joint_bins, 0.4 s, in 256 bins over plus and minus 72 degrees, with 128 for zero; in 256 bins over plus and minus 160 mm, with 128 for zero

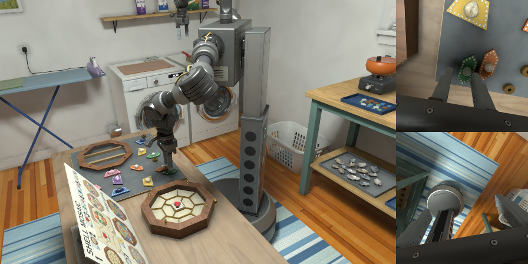R joints 146 43 -126 110 -83 37 146, 453 -358 456, 0 0 -100, 0 -100 0, 110. L joints 96 111 -131 127 -61 -22 -31, 152 539 72, 0 0 -100, 74 -67 0, 32. Torso joints 787. Base. Camera -386 1464 763, 35 -82 -46, -93 -37 -5

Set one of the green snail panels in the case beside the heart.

128 128 128 128 128 128 128 255 127 125 126 132 130 125 125 74 128 128 128 128
